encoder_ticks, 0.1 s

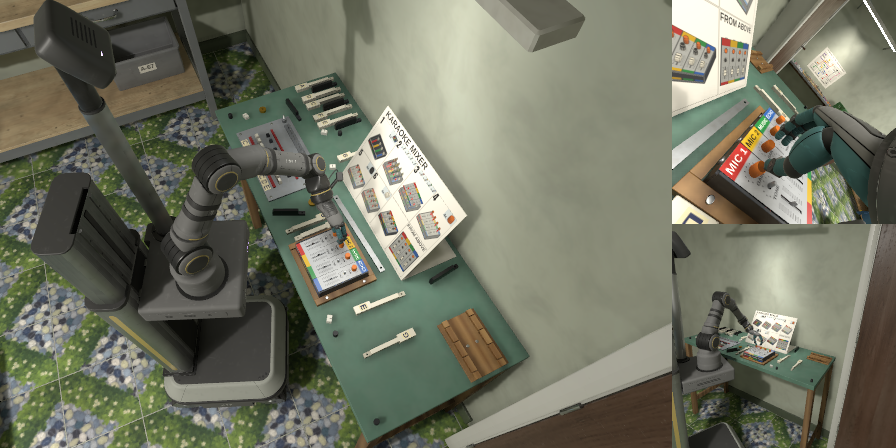R joints -36 25 -1 107 -52 71 130, 450 99 82, 9 -20 -98, 38 -90 22, 29, tips 12 17 105, 20 59 106, 6 60 106. Torso joints 503. Base. Camera 401 -559 1247, 3 51 -86, 100 -5 1
1643,2332,2040,3270,1462,2858,3531,29,12,17,105,20,59,106,6,60,106,503,0,0,2048

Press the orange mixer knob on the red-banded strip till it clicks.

1636,2349,2042,3270,1462,2853,3549,28,12,19,105,20,59,106,6,60,106,503,0,0,2048
